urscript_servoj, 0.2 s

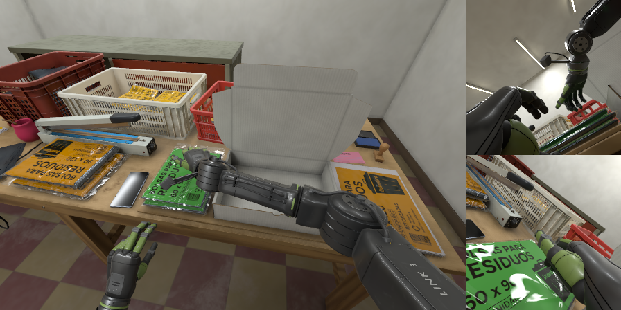R joints 70 -7 -87 69 19 -48 67, 555 235 866, 30 26 -92, 79 48 40, 0, tips 64 96 80, 23 80 105, 5 84 111, -13 79 106, -31 68 91. L joints -42 29 -6 114 39 48 -20, 333 277 830, 97 -4 -24, -25 -2 -97, 58, tips 15 -10 124, 24 -83 125, 6 -84 125, -10 -40 66, -21 -39 59. Torso joints 367. Base. Head 10 40. Camera 104 17 1345, 75 13 -64, 17 -99 0
servoj([1.2272, -0.1276, -1.5220, 1.2055, 0.3298, -0.8396, 1.1723]) # right
rq_move(255) # right
set_thumb([0.064, 0.096, 0.080]) # right
set_index([0.023, 0.080, 0.105]) # right
set_middle([0.005, 0.084, 0.111]) # right
set_ring([-0.013, 0.079, 0.106]) # right
set_little([-0.031, 0.068, 0.091]) # right
servoj([-0.7416, 0.5146, -0.1097, 1.9956, 0.6825, 0.8425, -0.3422]) # left
rq_move(101) # left
set_thumb([0.015, -0.010, 0.124]) # left
set_index([0.024, -0.083, 0.125]) # left
set_middle([0.006, -0.084, 0.125]) # left
set_ring([-0.010, -0.040, 0.066]) # left
set_little([-0.021, -0.039, 0.059]) # left
set_torso([0.367])
set_base([0.000, 0.000, 0.0000])
set_head([0.1734, 0.6976])

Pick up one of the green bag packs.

servoj([1.2016, -0.1684, -1.5504, 1.1204, 0.2525, -0.7107, 1.1444]) # right
set_thumb([0.063, 0.096, 0.079]) # right
set_ring([-0.013, 0.078, 0.106]) # right
set_little([-0.032, 0.069, 0.091]) # right
servoj([-0.7409, 0.4908, -0.1117, 1.9845, 0.6638, 0.8562, -0.3751]) # left
rq_move(100) # left
set_ring([-0.010, -0.041, 0.066]) # left
